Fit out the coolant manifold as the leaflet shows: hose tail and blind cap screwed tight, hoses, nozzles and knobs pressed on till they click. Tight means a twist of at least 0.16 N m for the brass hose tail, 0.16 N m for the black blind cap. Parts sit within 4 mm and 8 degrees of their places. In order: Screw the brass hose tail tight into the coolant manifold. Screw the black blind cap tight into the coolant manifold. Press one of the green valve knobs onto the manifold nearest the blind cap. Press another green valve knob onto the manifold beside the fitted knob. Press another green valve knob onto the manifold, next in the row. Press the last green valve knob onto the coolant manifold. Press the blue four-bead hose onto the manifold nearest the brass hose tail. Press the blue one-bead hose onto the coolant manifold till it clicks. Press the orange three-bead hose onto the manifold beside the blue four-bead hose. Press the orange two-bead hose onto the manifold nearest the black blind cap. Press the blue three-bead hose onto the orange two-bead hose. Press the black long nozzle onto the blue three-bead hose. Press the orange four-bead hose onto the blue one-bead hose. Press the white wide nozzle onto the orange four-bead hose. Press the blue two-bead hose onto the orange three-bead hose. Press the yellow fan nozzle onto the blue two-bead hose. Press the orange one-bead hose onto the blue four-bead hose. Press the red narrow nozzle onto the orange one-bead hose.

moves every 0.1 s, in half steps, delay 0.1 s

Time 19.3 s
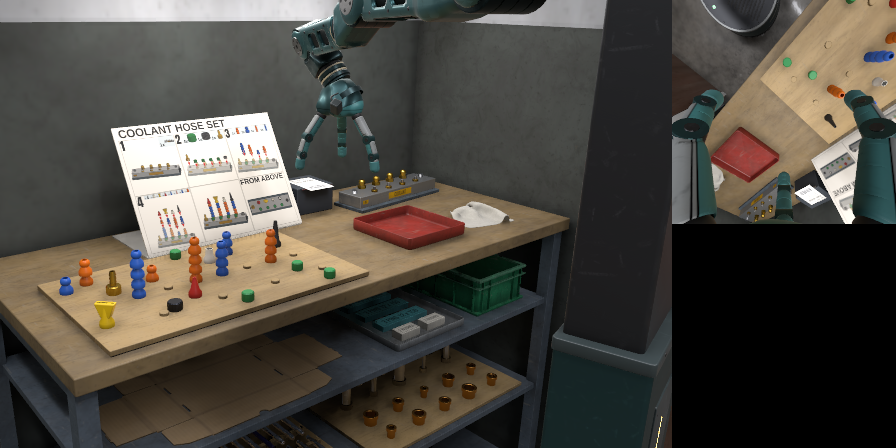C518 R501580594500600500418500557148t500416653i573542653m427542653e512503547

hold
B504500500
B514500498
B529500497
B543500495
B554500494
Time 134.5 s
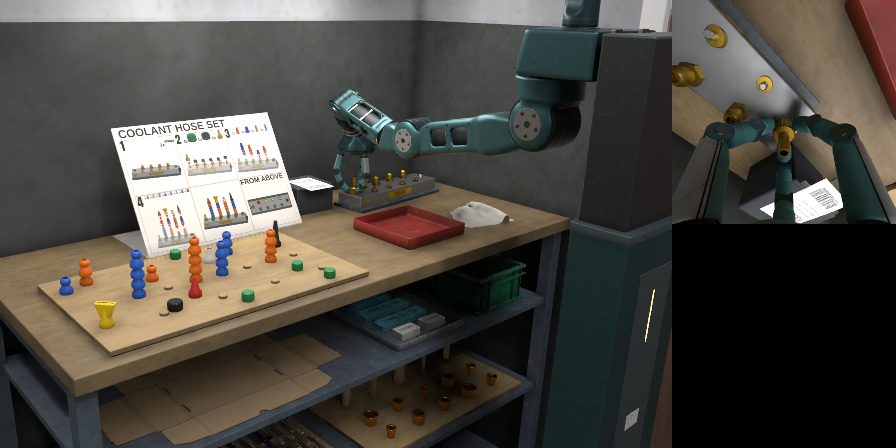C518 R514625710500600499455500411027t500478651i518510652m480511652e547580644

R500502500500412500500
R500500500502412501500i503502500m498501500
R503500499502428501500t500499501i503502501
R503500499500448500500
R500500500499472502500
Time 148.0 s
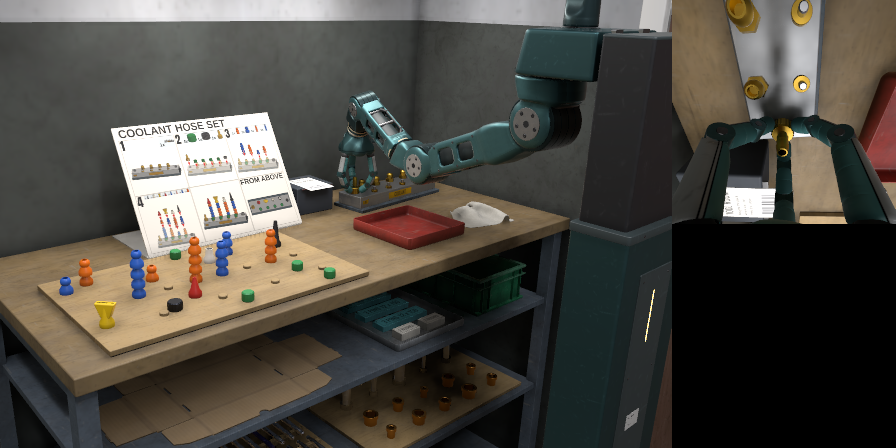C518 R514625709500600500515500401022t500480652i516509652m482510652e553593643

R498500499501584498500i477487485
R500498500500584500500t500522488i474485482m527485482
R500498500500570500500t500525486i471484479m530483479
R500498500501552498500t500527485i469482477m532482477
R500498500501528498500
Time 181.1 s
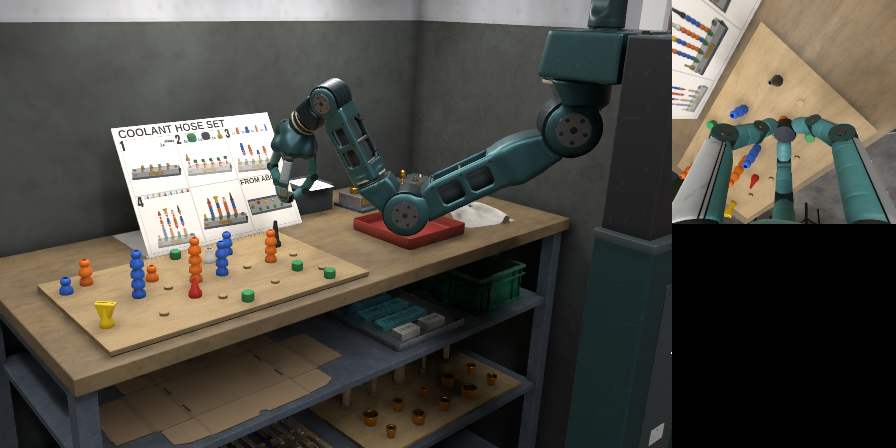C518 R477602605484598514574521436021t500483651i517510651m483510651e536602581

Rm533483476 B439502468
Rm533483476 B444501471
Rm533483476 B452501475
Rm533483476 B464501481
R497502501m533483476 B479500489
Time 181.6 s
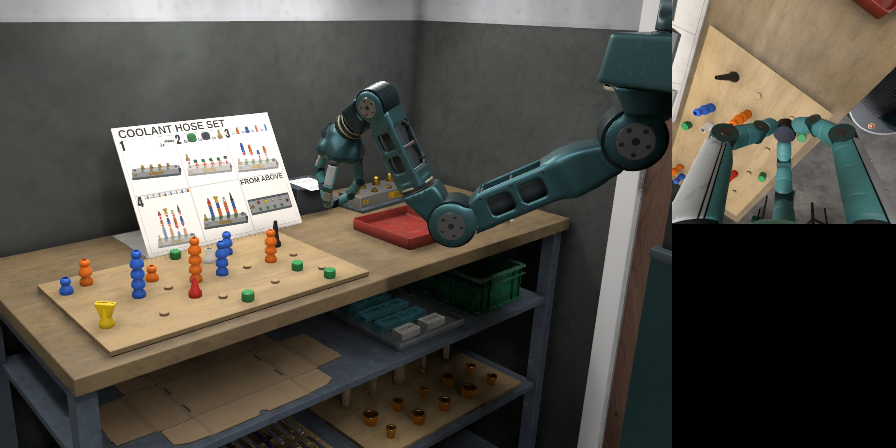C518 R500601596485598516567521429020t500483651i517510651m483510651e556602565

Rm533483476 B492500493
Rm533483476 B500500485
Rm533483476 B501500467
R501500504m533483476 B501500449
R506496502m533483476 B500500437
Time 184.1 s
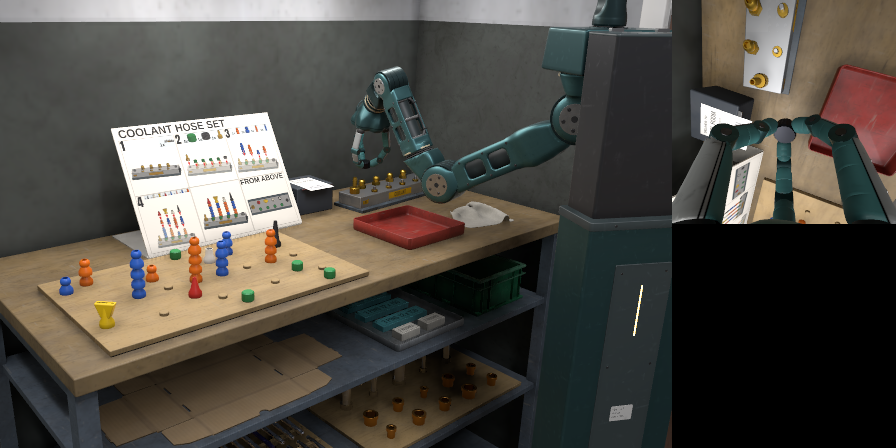C518 R519602689491598519540521411020t500483651i517510651m483510651e564602639

Rm533484476
Ri468482476m533484475
Ri468482476m533484475
Rm533484476
Ri468482476m533484476
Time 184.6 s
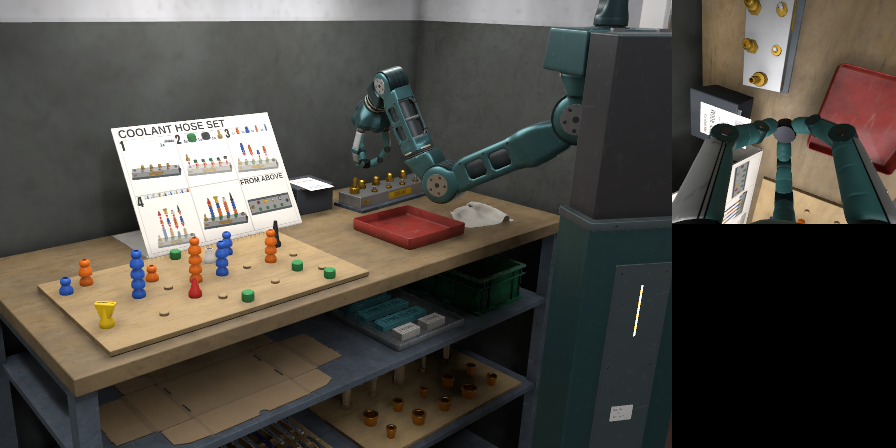C518 R520602688491598519540521411020t500483651i517510651m484510651e564602639

Ri468482476m533484476
Ri468482476m533484476
Ri468482476m533484476
R502500504i468482476m533484476
R514502520500502500500i468482476m533484476
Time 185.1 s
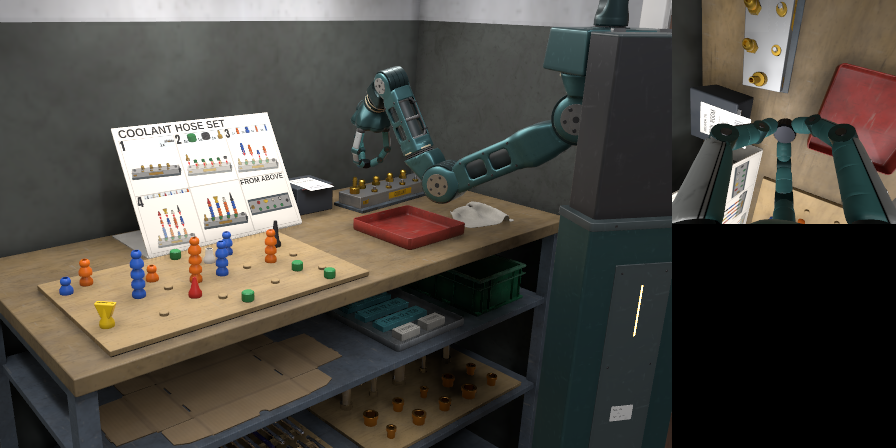C518 R520602688491598519540521411020t500483651i517510651m483510651e564602639

R529504544498504500500i468482476m533484476
R543508569498506502500i468482476m533485476
R553510585498508502500i468482476m533485476
R559510591498508502500i468482476m533485476
R559510593498508502500i468482476m533485476
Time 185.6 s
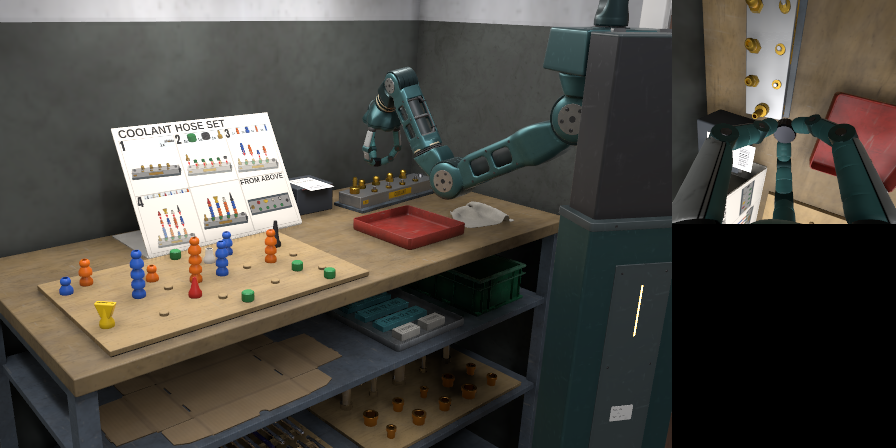C518 R529604703491598518536520409020t500483651i517510651m483510651e570602647

R559510593498508502500i468482476m533485476
R559510593498508500500i467482476m533485476
R559510593498508500500i467482476m533485476
R557510591498508502500i467482476m533485476
R559510591500510502500i467482476m534485476
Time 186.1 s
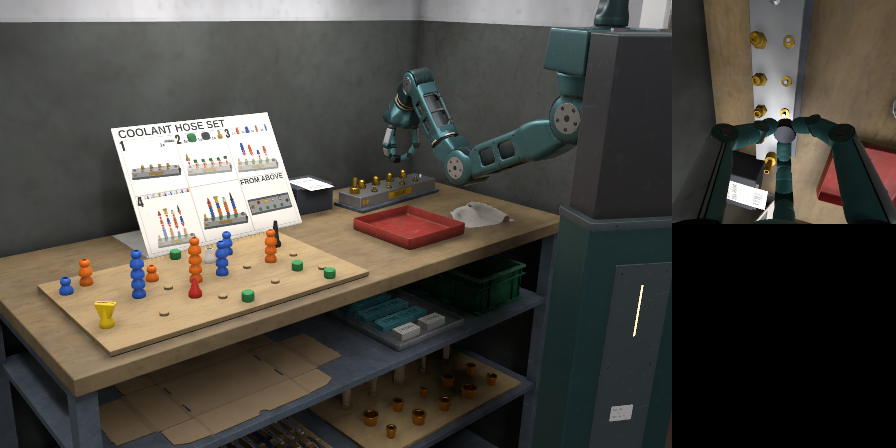C518 R544606727492598516529517406020t500483651i517510651m483510651e580597660

R559508591500510502500i467482476m534485476
R559510593500508502500i467482476m534485476
R557510593498508502500i467482476m534485476
R555518587498508500500i467482476m534485476
R549526579500508502500i467482476m534485476
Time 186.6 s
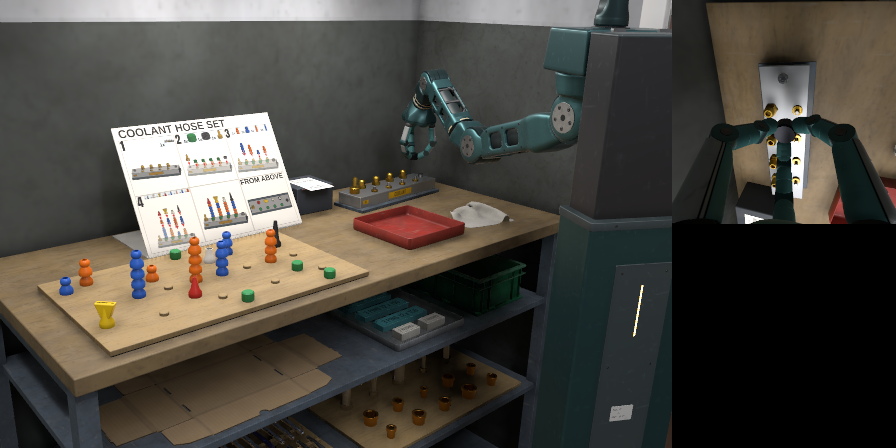C518 R559610751492599514521515403020t500483651i517510651m484510651e590587671

R533538555t501525486i467482476m534485476
R516542528502502500500t501525486i467482476m534485476
R502530508i467482476m534485476
Ri467482476m534485476
R498500500i467482476m534485476
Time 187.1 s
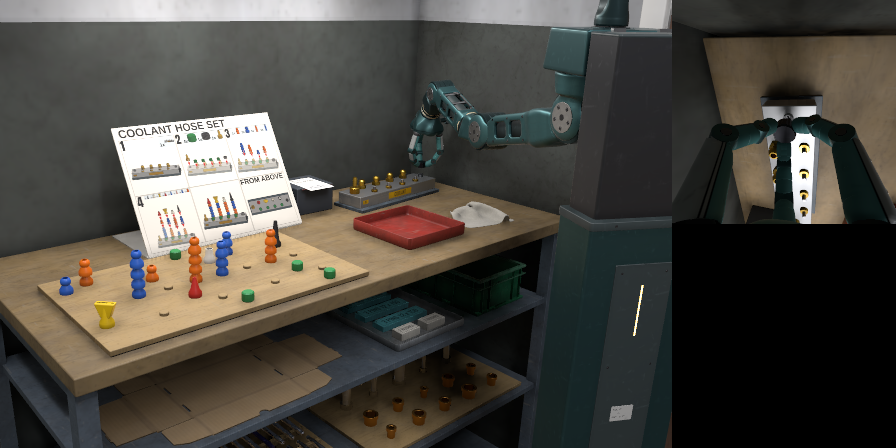C518 R565618761492599514518515403020t500482651i517510651m484510651e595579676

Ri467482476m534485476
Ri467482476m534485476
Ri467482476m534485476
Ri467482476m534485476
Ri467482476m534485476
Ri467482476m534485476
R502514498498500502500i467482476m534485476
R502530498496500504500i467482476m534485476
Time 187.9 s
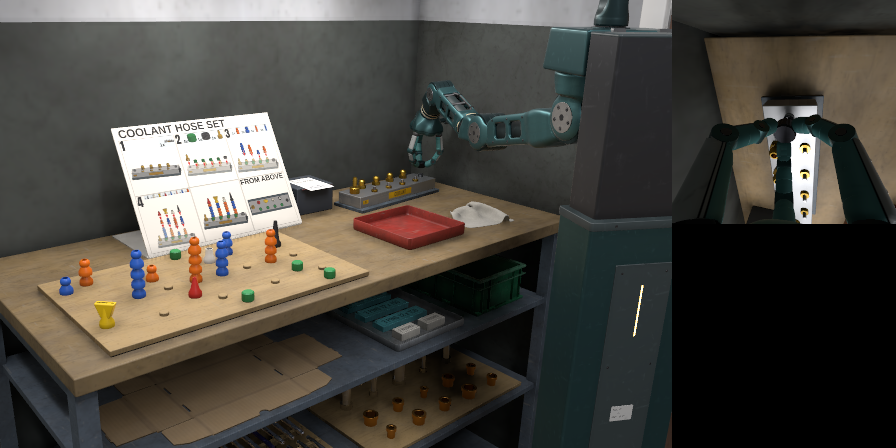C518 R565618761492599514518515403020t500482651i517510651m484510651e595580675

R502534498i467482476m534485476
R502524500i467482476m534485476
R500512500i467482476m534485476
R500504500t501525485i467482476m533486477
Rt501526485i468482476m533486477
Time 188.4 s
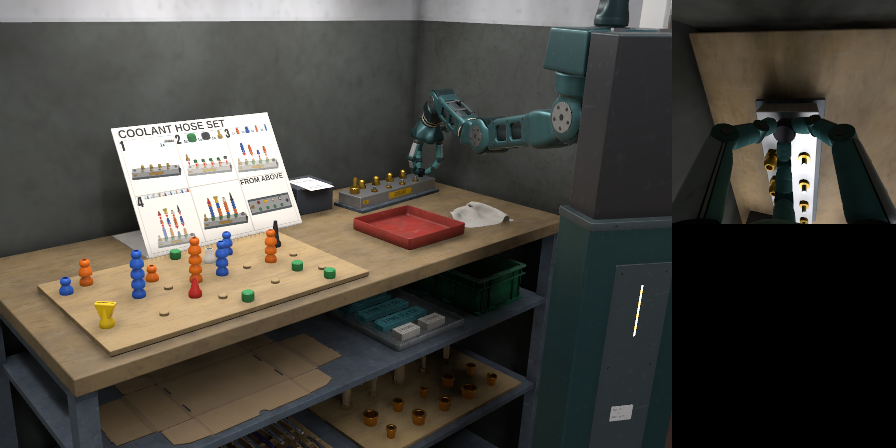C518 R565624761491599513518514403020t500482652i516510651m484509651e596581675

Rt501526485i468482476m533486477
Rt501526485i468482476m533486477
R500504500500512500500t501526485m533486477
R500504500500526500500t501526485m533486477
R500504498500544502500t501526485i468482476m533486477
R498504498498558502500t501526485i468482476m533486477
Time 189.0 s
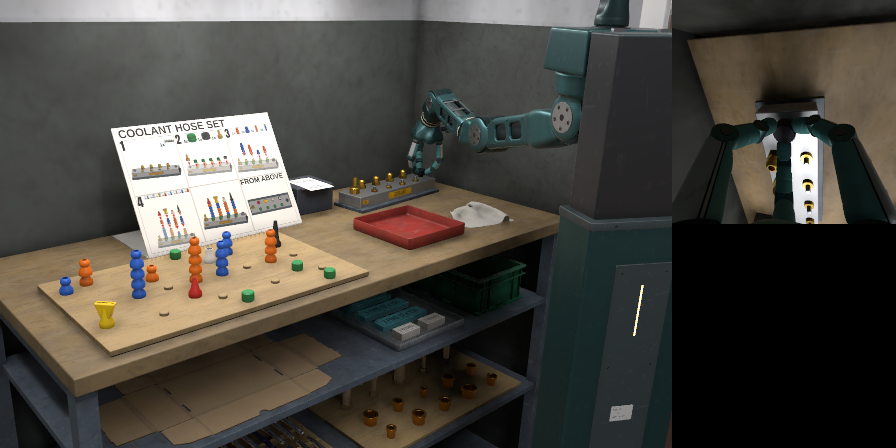C518 R565624761491599513510514401020t500482652i516509651m484509651e595581675

R498504500498556502500t501526485i468482476m533486477
R500504500500544502500t501526485i468482476m533486477
R500502498502526502500t501526485m533486477
R500502500500510500500m533486477
R500500500t501526484m533486477
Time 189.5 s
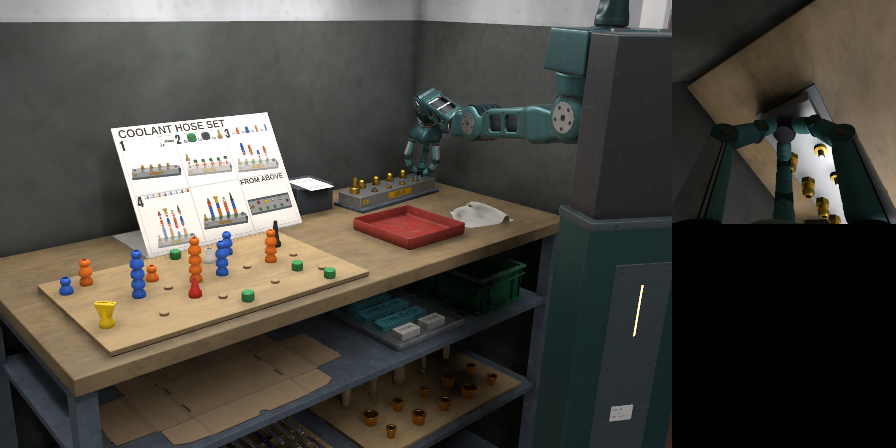C518 R565624761495599516471513405020t500482652i516509651m484509651e590574675

R500496500t501526484m533486477
R500494500t501526484m533486477
Rt501526484m533486477
Rt501526484m533486477
Rt501526484m533486477
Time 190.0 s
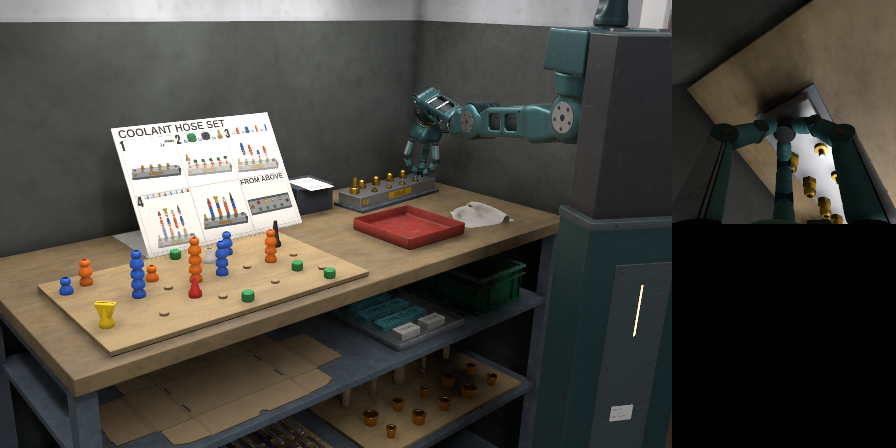C518 R565624761495599515470513405020t500482652i516509651m484509651e590573675

Rt501521488i473485482m527488483
R500496500500498500500t500508496i489494495m511495495
R500496500500496500500t500499500i500500501m500500501
Rt500499500i501500500m499500500
R500498500502494500500t500499499i501501499m499501499
R500500500504486502500t500498500i501501499m499501499
R502504498504476506500t500497500i502501499m497501499
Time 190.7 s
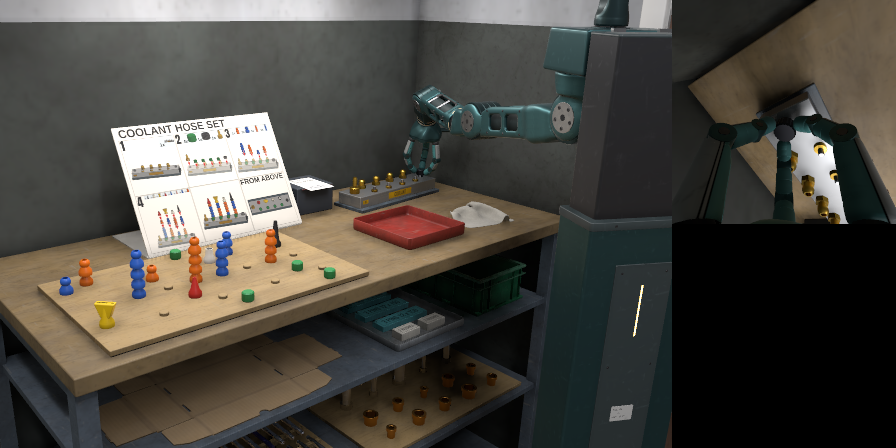C518 R565623761495599515473513405025t500480652i519511652m482510652e590573675

R504504498508460510500t500497500
R506504498510446514500m499501500
R506504500510448514500t500498500m499501501
R504502502506460512500i501501501m498501501
R500502500504476508500t500498501
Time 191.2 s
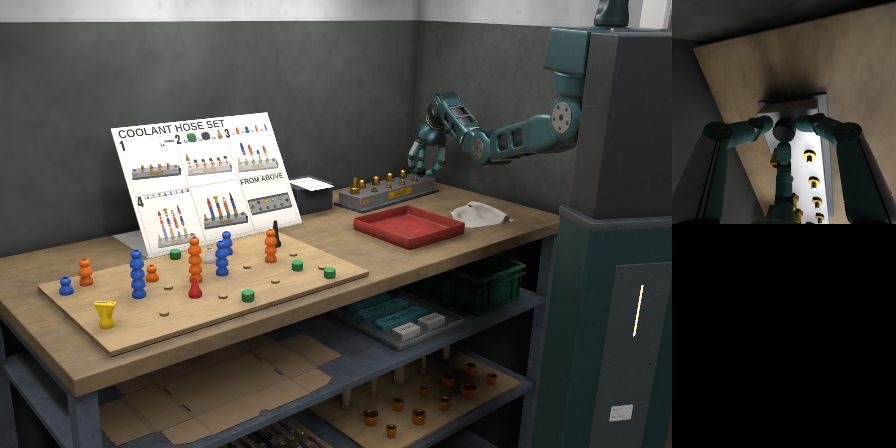C518 R566624761481597518507519402031t500476652i521512651m479512651e599590673

hold
hold
Ri501500500
Rt500503500i499499501m501500501
R502500500498502500500t500506500i496498501m503498501
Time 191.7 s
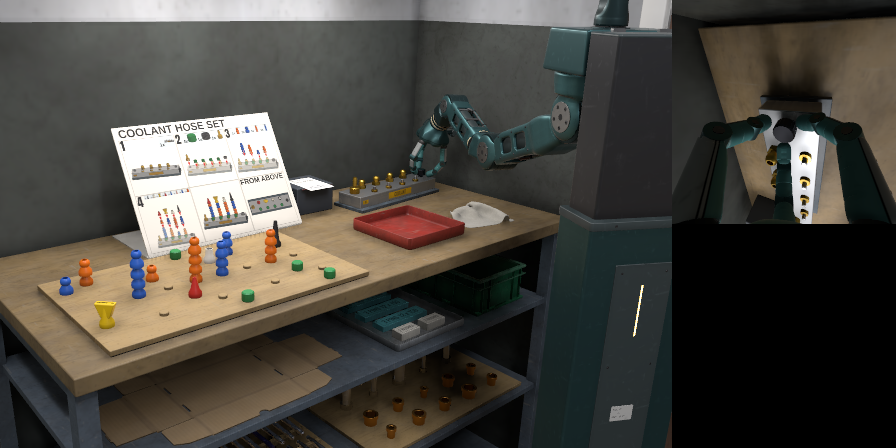C518 R566624761475595517516521404034t500474653i522513652m478513652e601591673

R502502500498504498500i496498500
R500502500498506498500t500505500i495497500m505497500
R498502500500506500500t500501500i495497500m505497500
R500500500500506500500i499499500m503498500
R500500500500506500500t500511495i487492493m513493493
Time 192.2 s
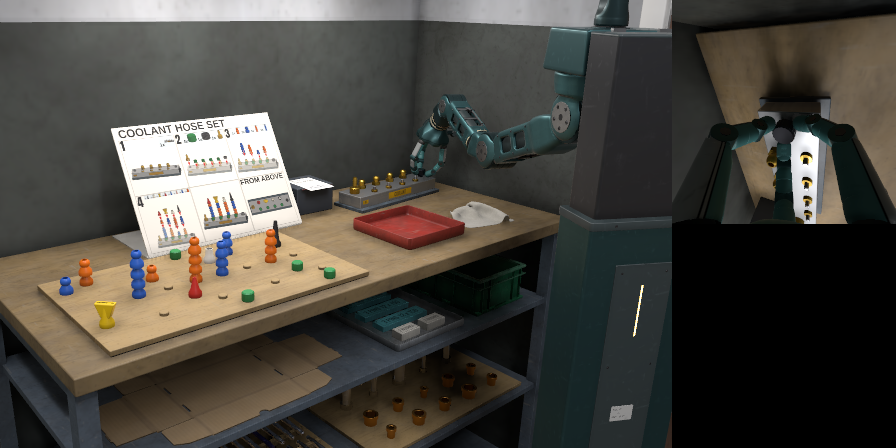C518 R566624761477596517512520403026t500479653i518511654m481511654e601591673

R500500500500516500500t500522489i475485483m525485483
R498500500500530500500t500530482i466480473m534480473
R498500498500552500500
R496498498500570500500i468481475
R496498498500580498500t500527484i468482476
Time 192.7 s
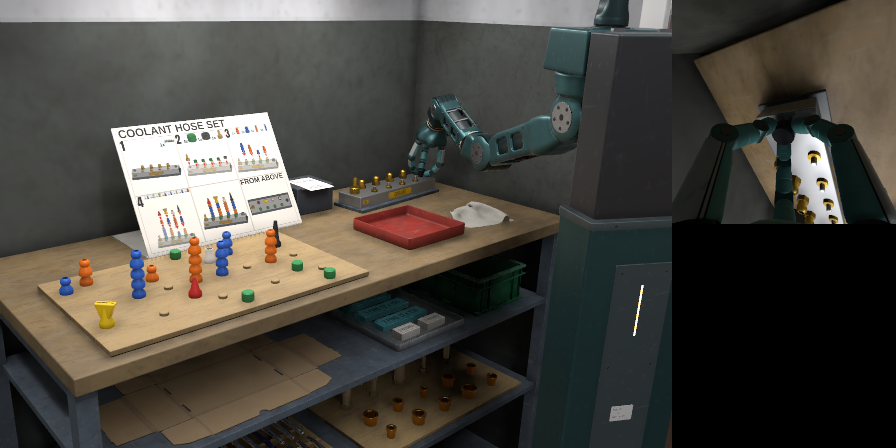C518 R566624761482596522485520403021t500481652i516509651m483510652e597591672

R496498498500582498500
R496498500502566498500
R496498500502548500500
R498498500502530500500
hold
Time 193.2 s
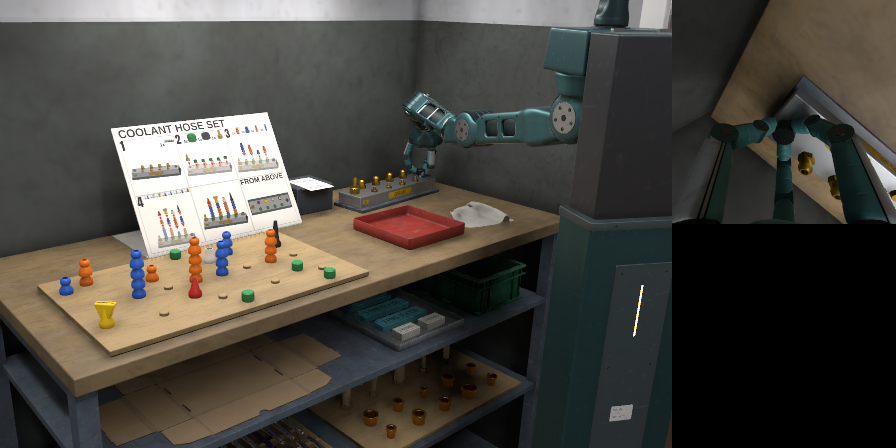C518 R566624760497596528435520427021t500481652i516509651m483510652e586577672

R500496500500504500500
hold
hold
R500498500500498500500t500515493i483490490m518489489
R500498500502496500500t500499500i499500500m501500500
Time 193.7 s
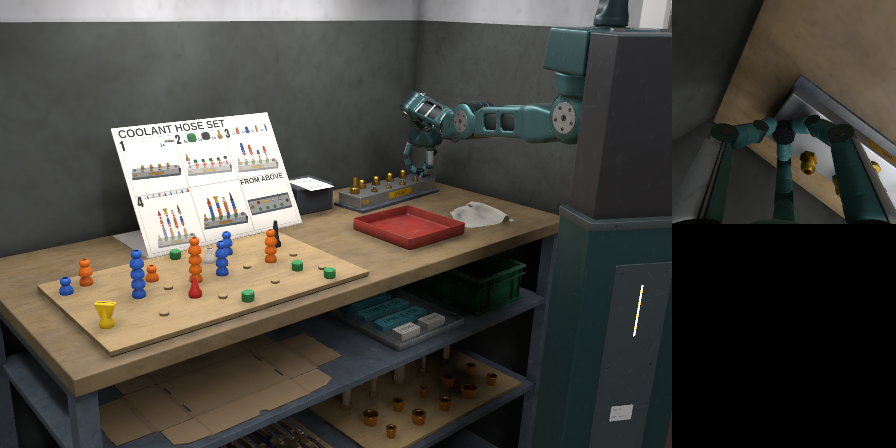C518 R566624760498596528433520429021t500481652i516509651m483510652e585572673

R500498500502496500500i501500500m499500500
R500498500500494500500t500498500i501500500m499501500
R500500502500482500500t500499499i501500499m499501499
R502502502500466500500t500498499i501501499m498501499
R504502500500446502500t500496500i502501499m497502500
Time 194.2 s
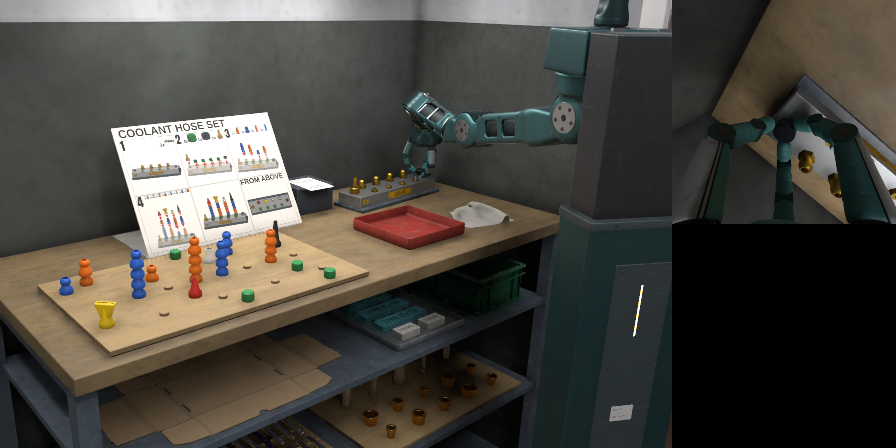C518 R565624760496596528440520422027t500478652i519511652m481511652e586577672

R504500502498428504500t500497500
R506500502498418504500
R506498502498420502500
R504500502500434502500i501501501
R500500502500450504500t500499500m499501500
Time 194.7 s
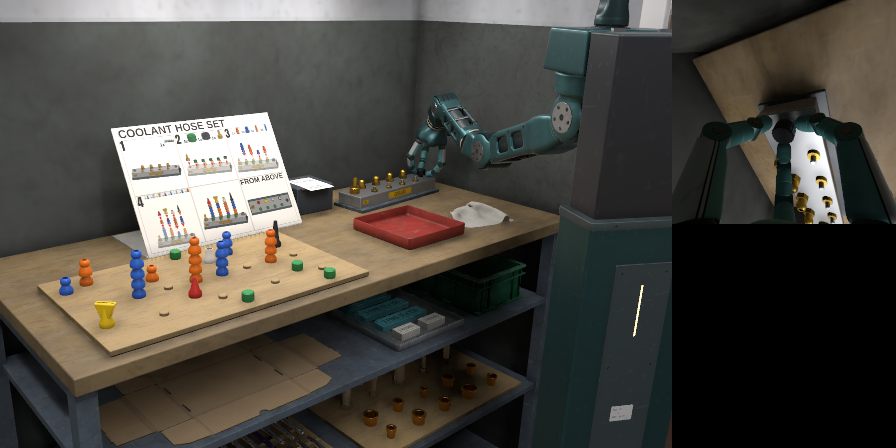C518 R566624761479596518498518402033t500475652i521512651m479512652e597590672

R500500502500472502500t500499501
hold
hold
hold
R498502498500502502500t500503500i498499500m502499500
R498502496500504502500t500506500i496498500m504498500
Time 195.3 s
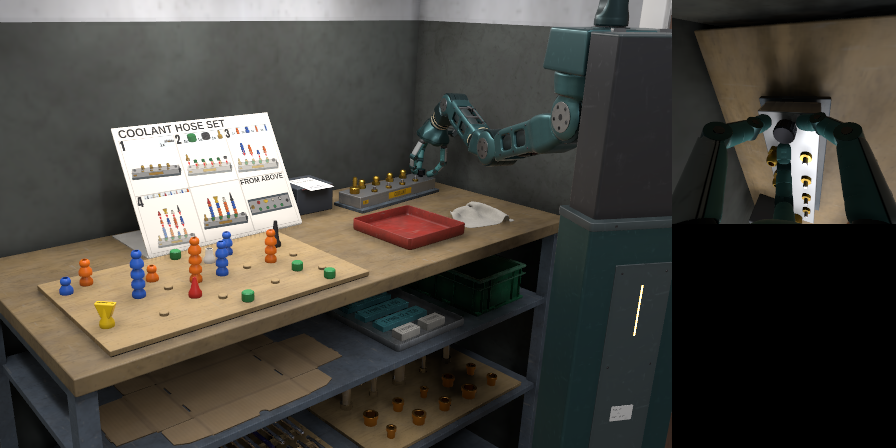C518 R566624761475596515514519403035t500474653i522513652m478513652e601589674

hold
R500500498500504500500t500506500i496498500m504498500
R500500500500506500500t500501499i498499500m504498500
R498500500500508500500t500500499i501500500m504498500
R498500498500518500500t500508497i493496497m507496497
